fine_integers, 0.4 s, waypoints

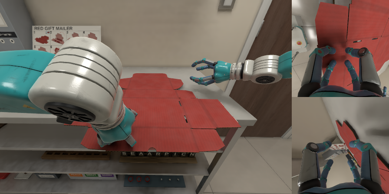R 647 -223 883, 63 72 -27, -77 58 -26, 62, tips 0 -38 123, 38 0 123, 0 38 123, -37 0 123. L 379 65 816, 48 1 -88, 62 71 34, 36, tips 0 26 123, 25 0 122, 0 -24 122, -25 0 123. Base. Head 0 32. Camera 167 0 1055, 85 0 -52, 0 -100 0
64673,-22281,88303,-9949,15790,4048,6189,0,-3766,12303,3755,0,12330,0,3763,12297,-3728,0,12310,37866,6543,81627,10195,24721,2662,3642,0,2552,12304,2455,0,12225,0,-2430,12212,-2508,0,12254,0,0,0,-15,5507

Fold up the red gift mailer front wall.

67259,-21222,86474,-9926,14946,4578,6198,0,-3743,12305,3736,0,12333,0,3793,12300,-3752,0,12312,37897,6578,80113,10218,24726,2650,4094,0,2635,12335,2783,0,12345,0,-2781,12338,-2659,0,12298,-2,0,-2,-16,5501
